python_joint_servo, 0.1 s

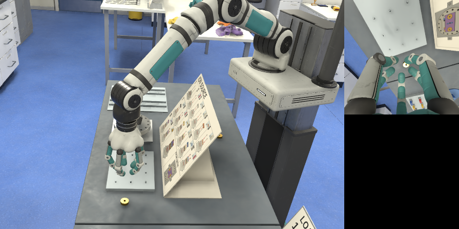R joints -18 57 72 0 51 -69, 684 207 104, 0 0 -100, 4 100 0, 34, tips 0 -25 147, 23 -8 147, 15 20 147, -15 20 147, -24 -8 147. Torso joints 803. Base. Camera 911 1027 793, -35 -79 -50, -93 37 8
arm.servo_j([-0.319, 0.990, 1.261, -0.001, 0.893, -1.207])
arm.gripper.move(0.034)
arm.move_thumb(0.000, -0.025, 0.147)
arm.move_index(0.023, -0.008, 0.147)
arm.move_middle(0.015, 0.020, 0.147)
arm.move_ring(-0.015, 0.020, 0.147)
arm.move_little(-0.024, -0.008, 0.147)
torso.move(0.803)
base.move(0.000, 0.000, 0.000)

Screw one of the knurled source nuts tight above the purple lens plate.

arm.servo_j([-0.351, 1.065, 1.162, 0.002, 0.916, -1.303])
arm.gripper.move(0.035)
arm.move_index(0.024, -0.008, 0.147)
arm.move_middle(0.015, 0.021, 0.147)
